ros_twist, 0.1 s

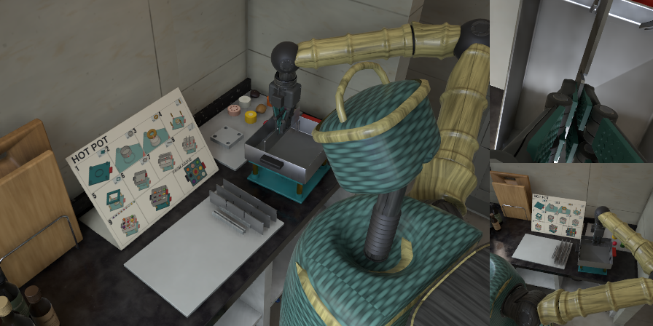R 632 -333 191, 1 0 -100, -96 -28 -1, 3. Base. Camera -230 523 1121, 58 -47 -67, -64 -77 -1

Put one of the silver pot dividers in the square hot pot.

twist: {linear: {x: 0.008, y: -0.003, z: -0.029}, angular: {x: 0.00, y: 0.00, z: 0.00}}
gripper: {position: 0.000}
cmd_vel: {linear: {x: 0.000, y: 0.000}, angular: {z: 0.00}}
